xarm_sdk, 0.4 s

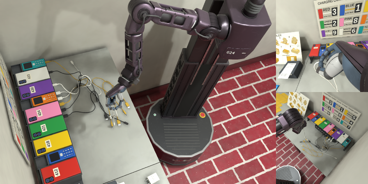R 337 -547 287, 75 8 -65, 12 -99 1, 0, tips 15 31 91, 17 43 92, 5 37 56, -8 35 50, -18 34 45. Base. Camera 957 -624 1450, -52 13 -84, 5 99 12
arm.set_servo_cartesian([336.7, -546.8, 287.0, 179.1, -49.3, 7.5])
arm.set_gripper_position(0)
arm.move_thumb(14.7, 31.3, 90.9)
arm.move_index(16.6, 43.0, 92.1)
arm.move_middle(5.5, 37.0, 55.9)
arm.move_ring(-8.1, 35.1, 50.2)
arm.move_little(-17.6, 33.9, 45.4)
base.move(0.0, 0.0, 0.0)

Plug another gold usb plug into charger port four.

arm.set_servo_cartesian([389.8, -581.7, 314.4, 176.3, -53.3, 14.8])
arm.set_gripper_position(2)
arm.move_thumb(15.4, 35.5, 88.8)
arm.move_index(16.6, 38.0, 89.1)
arm.move_middle(5.5, 36.8, 55.4)
arm.move_ring(-8.1, 35.1, 49.2)
arm.move_little(-17.3, 33.9, 45.4)
base.move(0.1, 0.1, 0.0)
